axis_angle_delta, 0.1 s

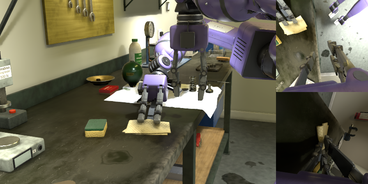R 538 -145 30, 41 71 -57, 29 49 82, 2. L 496 67 177, 0 0 -100, -87 50 0, 50. Camera 842 808 383, -26 -93 -25, -96 28 -3

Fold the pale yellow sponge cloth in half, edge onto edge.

right position: -0.3 -0.4 0.6; rotation: -0.49 0.87 -0.01 0.1; gripper: 3.5
left position: 0.0 0.0 0.0
